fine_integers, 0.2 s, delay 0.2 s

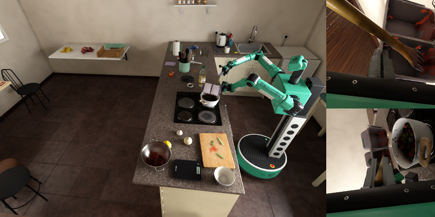R 687 -206 269, 51 81 -29, -4 -31 -95, 9. L 705 -24 257, 80 47 37, 10 50 -86, 2. Base. Camera 834 1632 1305, 21 -73 -65, -97 -25 -3
68656,-20599,26896,-18454,3955,-4748,859,70454,-2380,25713,-9165,7954,-5747,237,0,0,0

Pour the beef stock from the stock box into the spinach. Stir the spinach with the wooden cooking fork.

69659,-23510,24525,-18427,3976,-4739,43,70433,-2475,25902,-9054,7900,-5766,0,-6,14,-1
